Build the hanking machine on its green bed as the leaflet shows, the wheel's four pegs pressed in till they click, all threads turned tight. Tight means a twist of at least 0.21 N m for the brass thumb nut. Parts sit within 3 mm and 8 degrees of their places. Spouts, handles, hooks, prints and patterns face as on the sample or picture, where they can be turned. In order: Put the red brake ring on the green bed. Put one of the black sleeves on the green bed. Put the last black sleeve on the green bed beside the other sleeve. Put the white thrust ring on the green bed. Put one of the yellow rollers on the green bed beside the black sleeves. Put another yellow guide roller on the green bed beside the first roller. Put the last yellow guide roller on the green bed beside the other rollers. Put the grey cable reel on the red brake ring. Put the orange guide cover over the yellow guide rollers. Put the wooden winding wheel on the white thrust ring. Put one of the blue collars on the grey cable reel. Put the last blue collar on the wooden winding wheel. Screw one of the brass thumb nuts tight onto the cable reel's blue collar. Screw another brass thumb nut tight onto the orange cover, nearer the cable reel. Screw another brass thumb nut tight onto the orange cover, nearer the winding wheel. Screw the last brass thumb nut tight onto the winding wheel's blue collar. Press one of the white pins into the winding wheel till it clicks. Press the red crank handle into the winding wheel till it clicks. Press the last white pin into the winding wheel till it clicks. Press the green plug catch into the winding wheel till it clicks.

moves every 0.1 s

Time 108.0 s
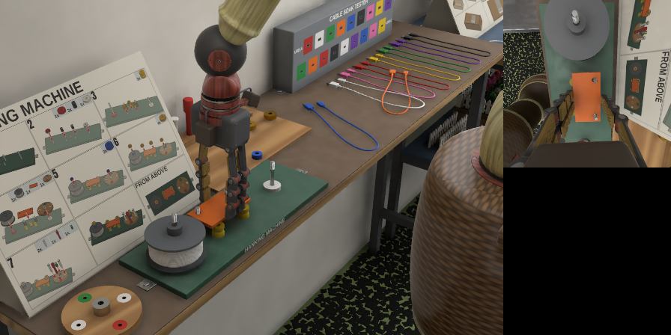C530 R486676524496600503419495559054e554524519

R502500500
R502501500
hold
hold
R503498500
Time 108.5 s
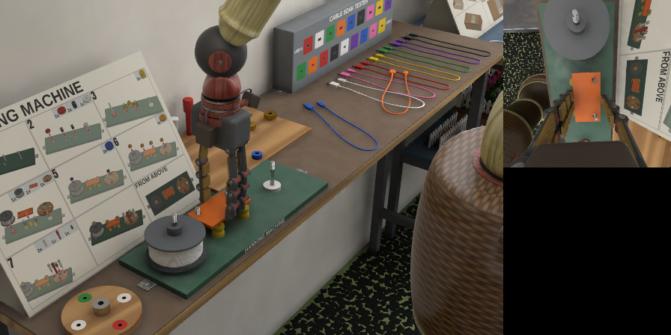C530 R486676524496600503419495559054e553525518

R503496500
hold
R503498499
R503500499
R503502499
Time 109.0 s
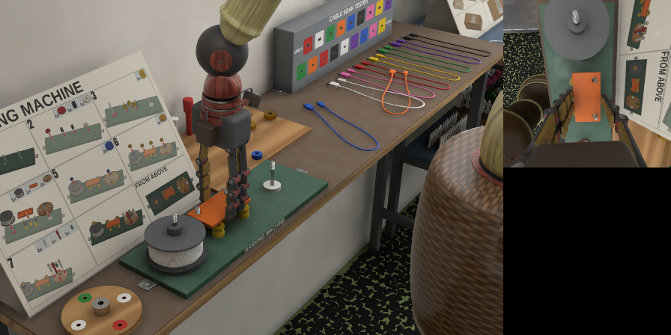C530 R486676524495600503419495559054e554524518

hold
hold
R503498500
R503496501
R503497501
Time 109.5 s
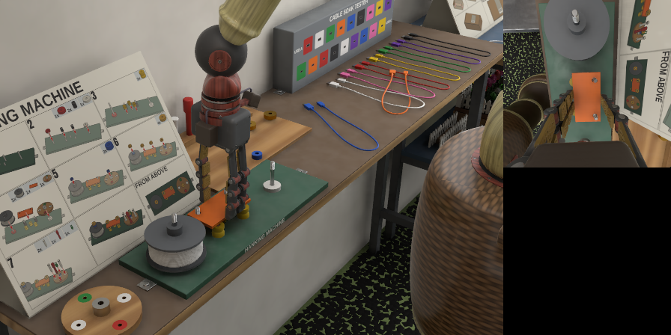C530 R486676524496600503419495559054e554524519

hold
R502500500
R502501500
R502501500
R506502498499500498460
R506501498499500499490
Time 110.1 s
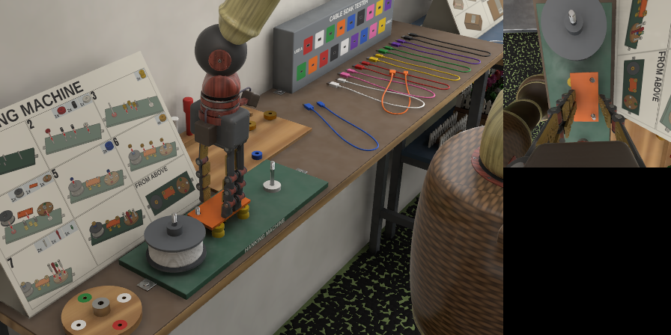C530 R485676524495600503419494559047e554524519

R506501498499500499490
R506501498500500499490
hold
R506502498499500498490
R507502497499500499490
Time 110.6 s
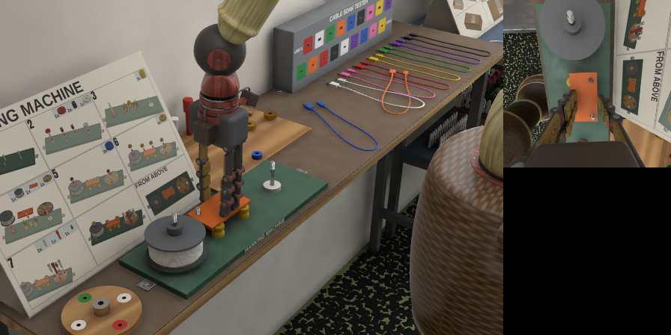C530 R485676525495600503420494559040e554524519

R508502497499499499490
R508502496499499499490
R508502496499500498490
hold
R509502496
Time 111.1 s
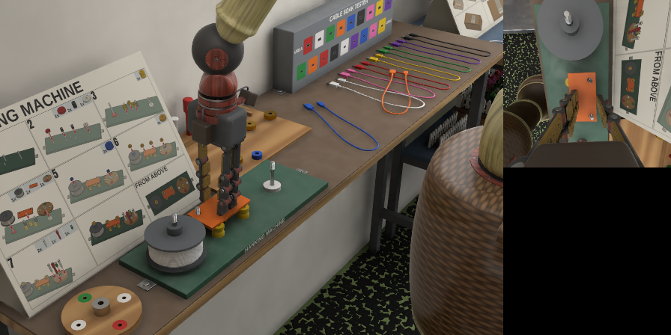C530 R484676525495600503420495559036e553524519

R508502497499499499509
R505501499
R500499503499500498500
R498496504497500496500
R498490502497500496500
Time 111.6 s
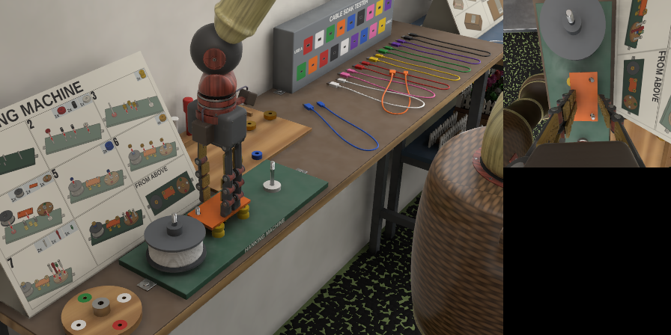C530 R485675525498600502419498559045e552525520

R499484501
R500476498499500500492
R498467494
R491462485500501500500
R484464474500503500500
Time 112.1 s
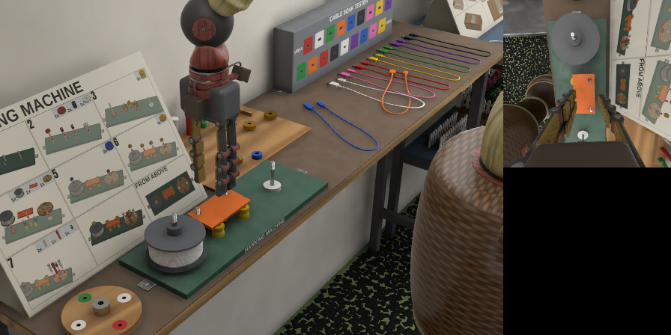C530 R483663523500600500420500559043e557520519

R477472464500504500500
R474480458500505499500
R472487456500505499500
R472491455500505500500
R473494455500504501500
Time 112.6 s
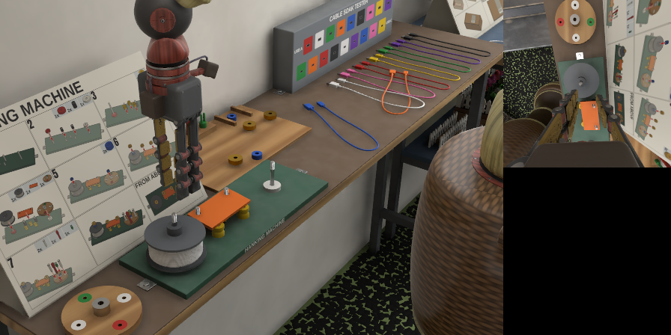C530 R469653501501600501425500566037e553522509

R473496455499504501500
R473500455499505501500
R473503457499505500500
R475507458500504500500
R476509460499504501500
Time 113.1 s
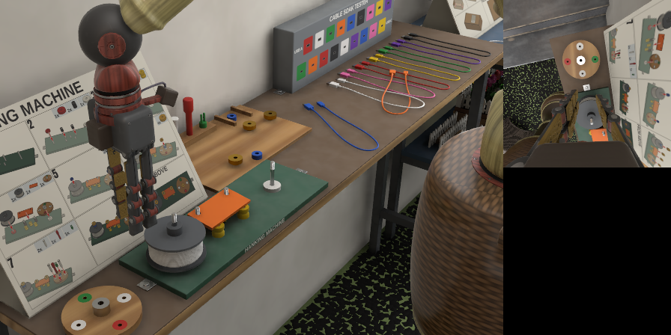C530 R454654478501600501430500572037e542532498

R479515464499504501500
R482521470499504501500
R486526477
R492528486
R498525494
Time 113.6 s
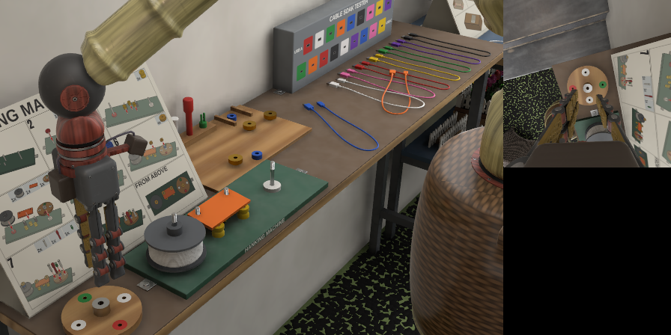C530 R445666463501600500434500575037e532544490

R501518499
R502509501500501501500
hold
hold
hold
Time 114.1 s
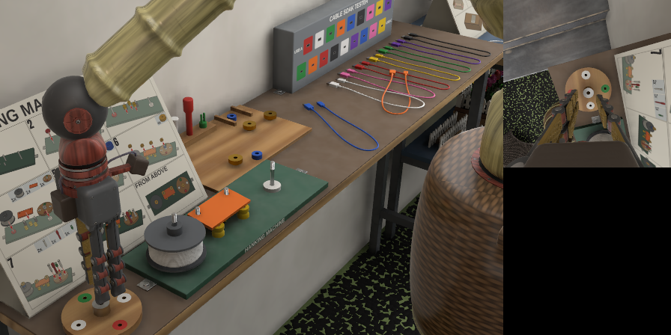C530 R445672463500600500435500576037e531547489

R500504501
R498511501
R498517501500500501500
R499518500
R502515500
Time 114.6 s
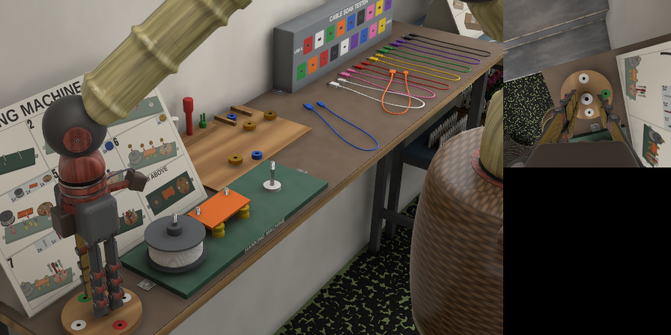C530 R444680463500600500435500576037e528551489

R502509500
R502503501
Re492505497
hold
R501498500500500500463
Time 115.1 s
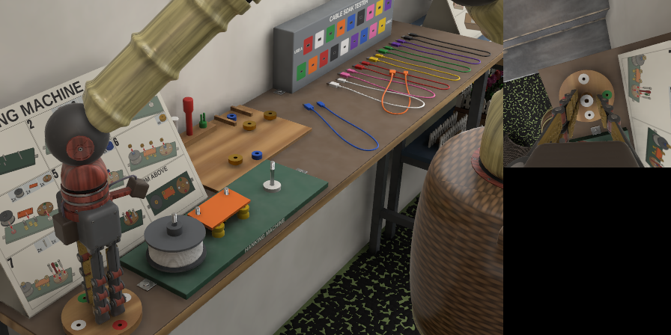C530 R444682463499600500435499576037e527552488

hold
hold
hold
hold
hold
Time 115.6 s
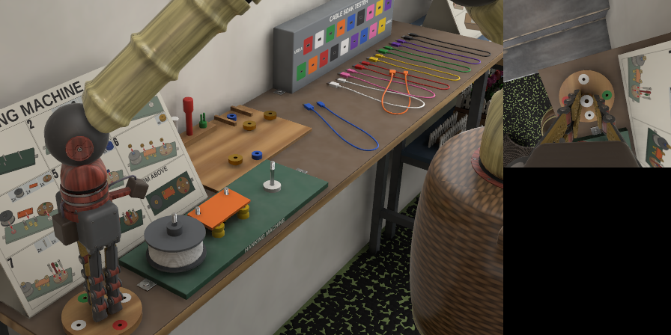C530 R444682463500600500435499576024e527552488

hold
hold
hold
hold
R502497500
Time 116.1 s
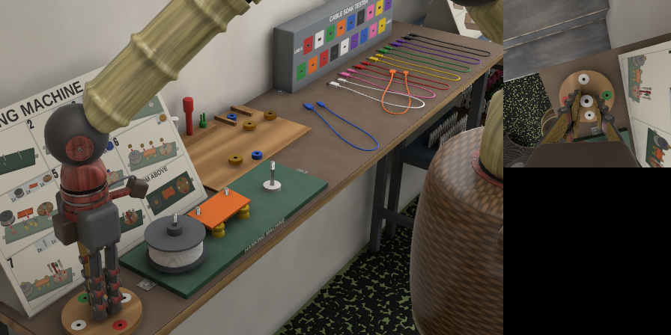C530 R444682463500600500435499576023e527552488

R502491500
R501484500
R501476500
R502474501
R501476501
